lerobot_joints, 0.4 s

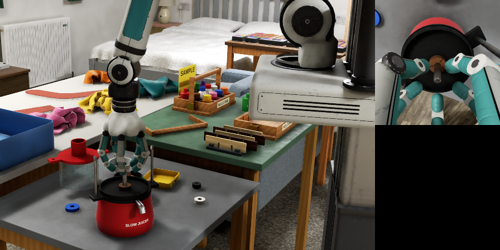R joints -1 43 120 0 17 -132, 487 6 172, 0 0 -100, -69 73 0, 44, tips 0 -30 147, 28 -9 147, 18 24 146, -18 24 147, -29 -10 147. Torso joints 839. Base. Camera 100 1291 712, 16 -94 -31, -98 -18 3
{"j1.pos": -0.8, "j2.pos": 42.8, "j3.pos": 120.1, "j4.pos": -0.2, "j5.pos": 16.9, "j6.pos": -132.3, "grip.pos": 28, "thumb_x.pos": 0.0, "thumb_y.pos": -30.0, "thumb_z.pos": 146.6, "index_x.pos": 28.3, "index_y.pos": -9.0, "index_z.pos": 146.7, "middle_x.pos": 17.6, "middle_y.pos": 24.3, "middle_z.pos": 146.3, "ring_x.pos": -17.6, "ring_y.pos": 24.4, "ring_z.pos": 146.6, "little_x.pos": -28.7, "little_y.pos": -9.7, "little_z.pos": 146.7, "t1.pos": 839.4, "forward.pos": 0.0, "left.pos": 0.0, "turn_left.pos": 0.0}

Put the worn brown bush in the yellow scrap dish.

{"j1.pos": -0.9, "j2.pos": 50.3, "j3.pos": 116.9, "j4.pos": -0.4, "j5.pos": 12.5, "j6.pos": -132.1, "grip.pos": 28, "thumb_x.pos": 0.0, "thumb_y.pos": -30.0, "thumb_z.pos": 146.5, "index_x.pos": 28.4, "index_y.pos": -9.1, "index_z.pos": 146.7, "middle_x.pos": 18.1, "middle_y.pos": 23.8, "middle_z.pos": 146.3, "ring_x.pos": -17.6, "ring_y.pos": 24.5, "ring_z.pos": 146.5, "little_x.pos": -28.8, "little_y.pos": -9.8, "little_z.pos": 146.6, "t1.pos": 839.5, "forward.pos": 0.0, "left.pos": -0.1, "turn_left.pos": 0.0}
